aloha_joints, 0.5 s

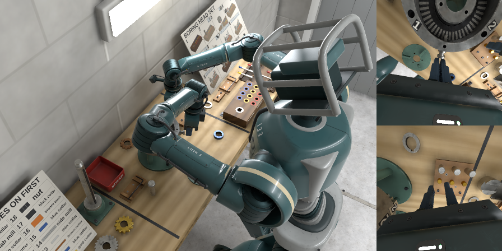R joints 81 28 -95 73 -95 80 -154, 548 -161 68, -1 -1 -100, 34 -94 1, 26. L joints 102 3 -110 95 -85 73 119, 408 -45 135, 10 5 -99, 50 -87 1, 3. Torso joints 385. Base. Camera -70 725 1219, 35 -55 -76, -85 -53 0
[1.784, 0.057, -1.919, 1.653, -1.477, 1.269, 2.079, 0.03, 1.413, 0.486, -1.652, 1.270, -1.661, 1.392, -2.693, 0.23, 0.385, 0.000, 0.000, 0.000]

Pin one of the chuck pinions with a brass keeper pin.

[1.782, 0.062, -1.928, 1.639, -1.475, 1.262, 2.060, 0.00, 1.410, 0.485, -1.653, 1.267, -1.663, 1.388, -2.693, 0.23, 0.387, 0.000, 0.000, 0.000]
